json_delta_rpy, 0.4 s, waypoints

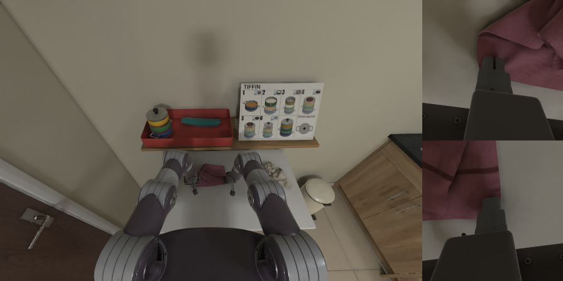R 534 -110 17, 32 12 -94, 23 -97 -5, 0. L 514 121 24, 21 3 -98, 12 -99 0, 2. Base. Head 0 48. Camera 22 0 1012, 67 0 -74, 0 -100 0

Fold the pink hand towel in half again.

{"right": {"position": {"x": -1.4, "y": -0.2, "z": 4.0}, "rotation": {"roll": -0.2, "pitch": -0.1, "yaw": -0.7}, "grip": 0.16}, "left": {"position": {"x": 0.5, "y": -0.1, "z": -0.4}, "rotation": {"roll": 0.0, "pitch": 0.0, "yaw": -0.1}, "grip": 0.00}}
